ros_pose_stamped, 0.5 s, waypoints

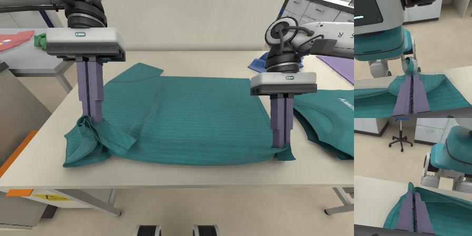R 328 -257 884, -73 -2 -68, -2 100 0, 4. L 338 174 967, -70 -1 -71, -2 100 0, 4. Base. Head 0 49. Camera 148 0 1179, 66 0 -75, 0 -100 0
right_pose: {position: {x: 0.3279, y: -0.2571, z: 0.8843}, orientation: {x: 0.011, y: -0.917, z: 0.004, w: 0.399}}
right_gripper: {position: 0.0040}
left_pose: {position: {x: 0.3381, y: 0.1742, z: 0.9669}, orientation: {x: 0.011, y: -0.925, z: 0.003, w: 0.380}}
left_gripper: {position: 0.0036}
base: {forward: 0.0000, left: 0.0000, turn_left: 0.000}
head: {pan: 0.001, tilt: 0.850}

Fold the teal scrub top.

right_pose: {position: {x: 0.3414, y: -0.2573, z: 0.8832}, orientation: {x: 0.011, y: -0.917, z: 0.004, w: 0.399}}
right_gripper: {position: 0.0010}
left_pose: {position: {x: 0.3739, y: 0.1743, z: 0.9556}, orientation: {x: 0.007, y: -0.929, z: 0.002, w: 0.369}}
left_gripper: {position: 0.0007}
